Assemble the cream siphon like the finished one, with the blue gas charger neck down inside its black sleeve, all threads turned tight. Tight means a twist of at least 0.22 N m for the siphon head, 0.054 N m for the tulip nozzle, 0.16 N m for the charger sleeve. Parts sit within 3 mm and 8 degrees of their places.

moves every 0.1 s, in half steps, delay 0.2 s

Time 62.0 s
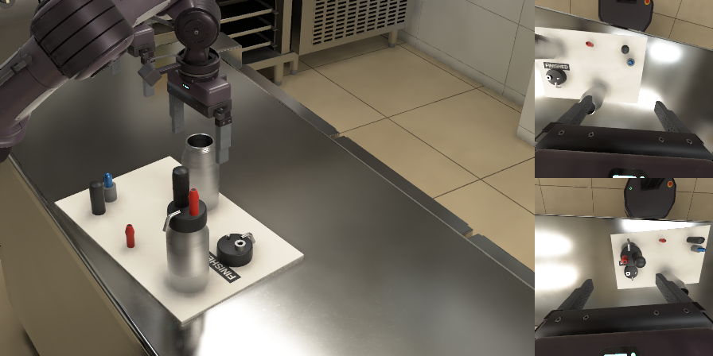C534 R476672532500600500434500575110e448591463 L437682605500600500434500575110e365602623

R516492480504498498500
R519492473506498497500e492502481
R524492469506496497500e487502479
R528492464505496495500e489506477
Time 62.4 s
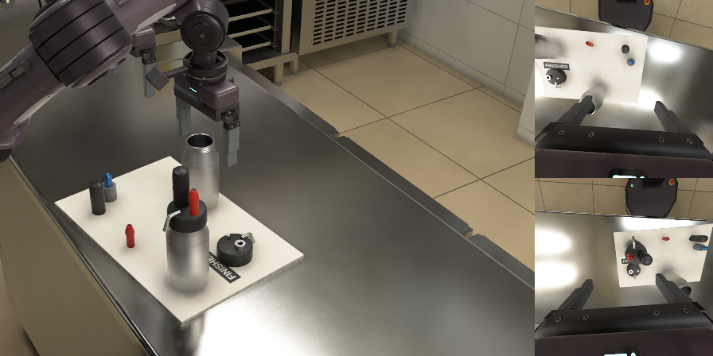C534 R481671528501600503433498574110e447592458 L437683605500600500434500575110e365602623

R529492460507494495500e490512469
R532496454508492497500e490514465 L498500500
R532500450508492497500e488518465
R530504448510490497500e487522461
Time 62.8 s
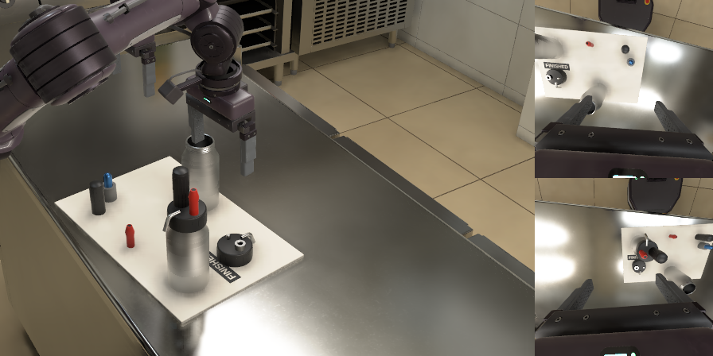C534 R489670518503599510429495570110e444595450 L437683605500600500434500575110e365602623

R527508446510488497500e489528459
R523516445510486497500e491534461
R519524447510484497500
R518530453512482497500
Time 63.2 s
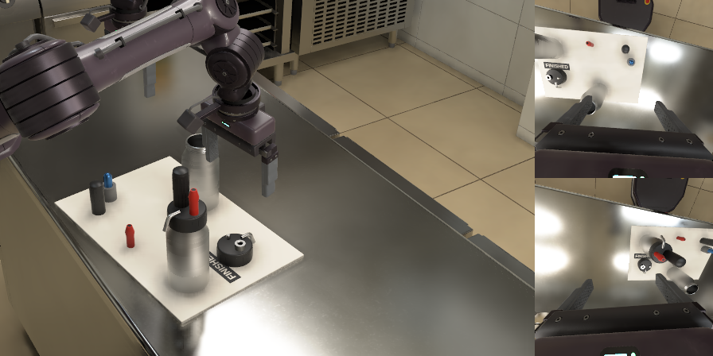C534 R495673508504598517423492563110e440602440 L437683605500600500434500575110e365602623

R513538458512478497500e498548466
R508544465512474497500e502556469
R503552475512470497500e505558475
R500558486512466497500e510560481
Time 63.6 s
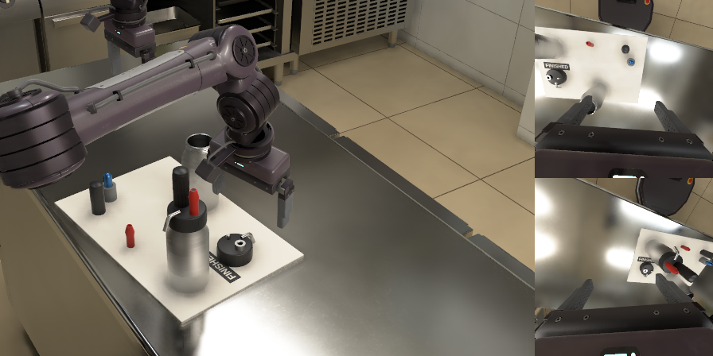C534 R499681498502596527413488549110e439613432 L437683605500600500434500575110e365602623

R496562497512464497500e514562486
R491564507511460495500e519564494
R488564518511456493500e525562503
R487562528509454491500e530560510
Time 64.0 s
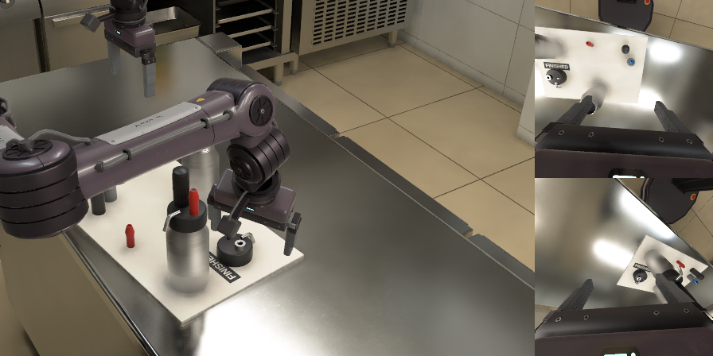C534 R499695497496593536403487521110e441625428 L437683605500600500434500575110e365602623

R484558536509452491500e532554514
R483554542509448489500e537550522
R483550544506446487500e538542527
R485546544504444485500
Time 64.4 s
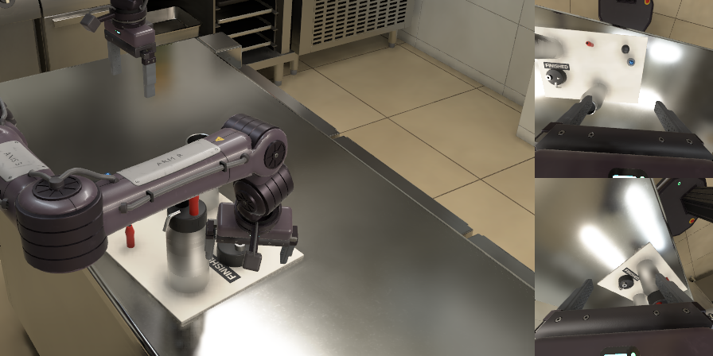C534 R496710506487591540402495478110e446637431 L437683605500600500434500575110e365602623

R485542542504444485500
R487536540502444484500e539526537
R490528535500444482500e538510542 Le505498495
R496522533498446482500e536500542
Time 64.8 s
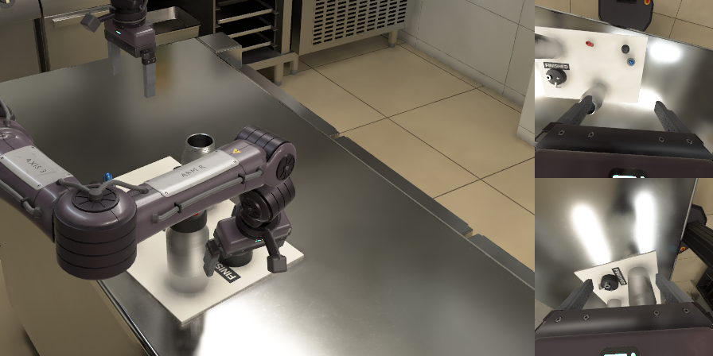C534 R494718514482592536417505444110e454643438 L437683605500600500434500575110e365602623

R502518530497440478500e538492546
R507514521495442478500e534484546 Le505500495
R510510513494450481500e527484539
R513504506492454481500e521482540
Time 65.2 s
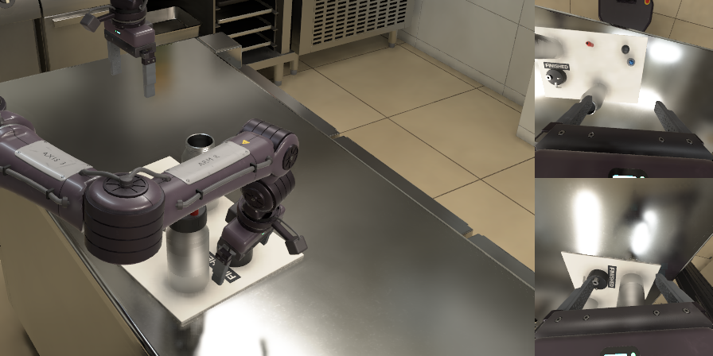C534 R495723520482595526448513415110e461642446 L437683605500600500434500575110e365601623

R514500500490456483500e522476533
R520496495490460483500e518476532
R521492493490464485500e514474529
R521490491490468487500e511474525
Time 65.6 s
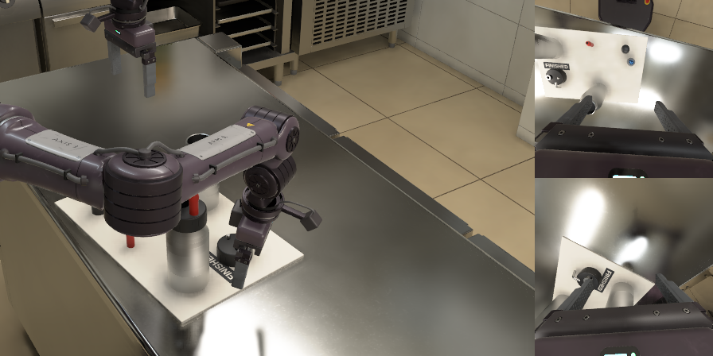C534 R499723521488598514481512403110e465637453 L437683605500600500434500575110e365601623

R521488491490472487500e509476521 L496498501
R521488489491476489500e509478523
R519488490493480491500e506480519
R515490490493484491500e504482516
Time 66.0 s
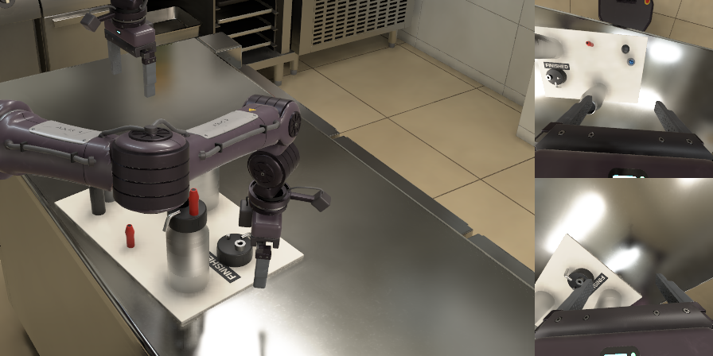C534 R504721519495600505504505400110e466632457 L437683605500600500434500575110e365601623

R511490491493488493500e504486514
R505492493496492497500e503490512
R503494496498496498500
R500496498500498498500
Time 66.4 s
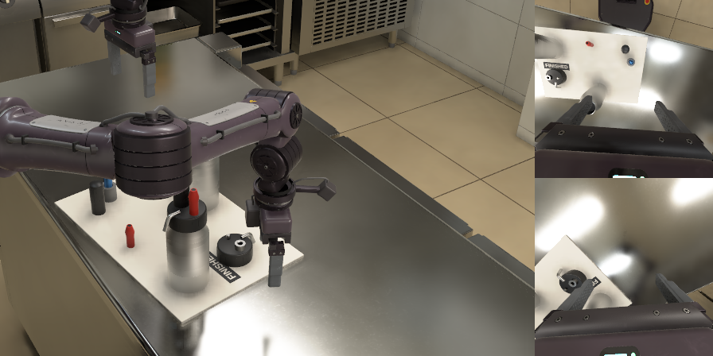C534 R508720517499600500514500401110e467629459 L437683605500600500434500575110e365601623

hold
hold
R496498501
hold
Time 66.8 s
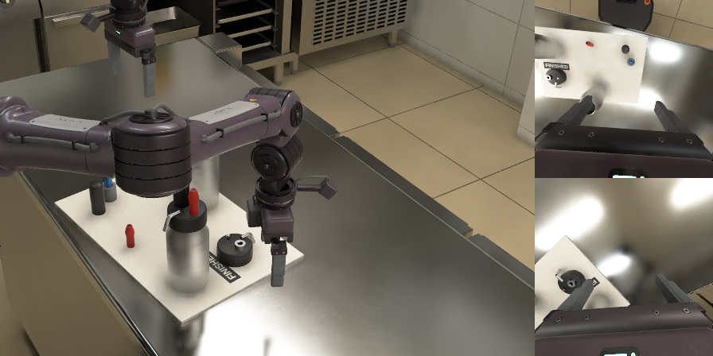C534 R508719516500600500515500401110e466629458 L437683605500600500434500575110e365601623

R496498501
R494496501
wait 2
R488502516500500500476 L503492496498514496482
R480508535 L511486493495534491500e493484493
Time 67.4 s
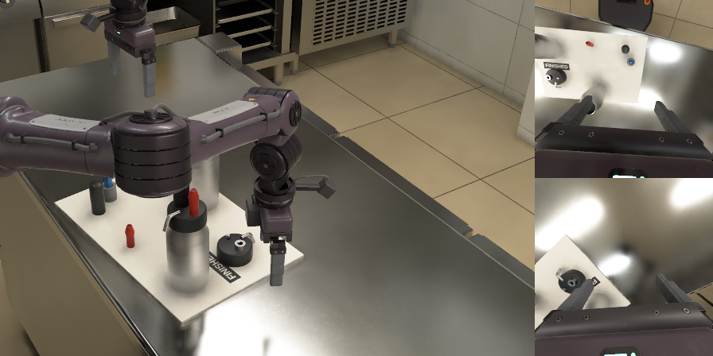C534 R508719517500600500515500401110e466629458 L437683605500600500434500575110e365601623

R471516560 L517496494492558483500e480488505
R462522579 L522510495489580475500e477512525
R457526588 L526520497492590469500
R457528590 L529524492495592464500
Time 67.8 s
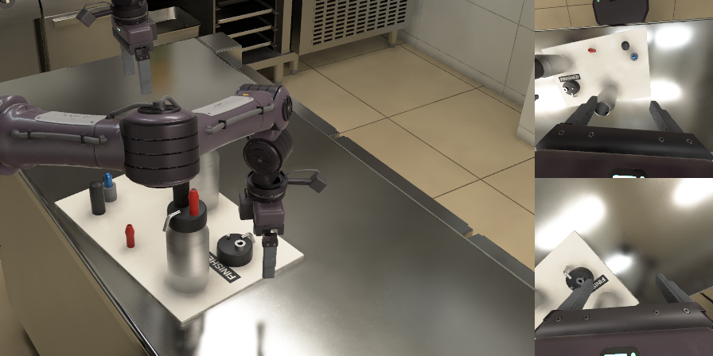C534 R502723528500600500515500401097e470628467 L442682603510599492471511595092e360600625

R458530586 L529524488501592462500
R460530582e511506583 L530522484505592459500e486516520
R468526563 L530518484508590455500e486514518
R477522543 L529516486512588452500e486518518
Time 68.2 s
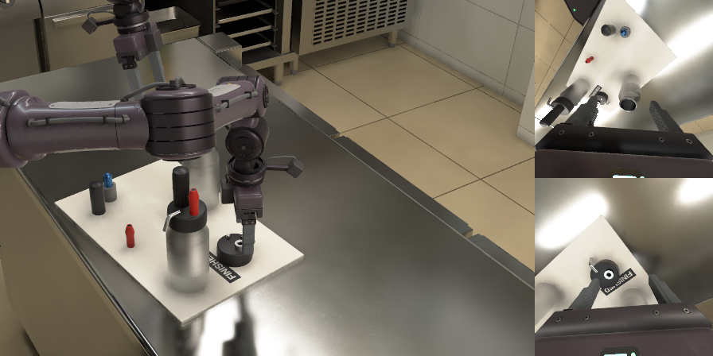C534 R493731550500600500515500401086e473629483 L450688601530593476551506586092e356605631

R485514526 L527514489516586448500e488520518
R493508511 L527510489519582445500
R496502502 L525508489525578442500
L523506491529576440500
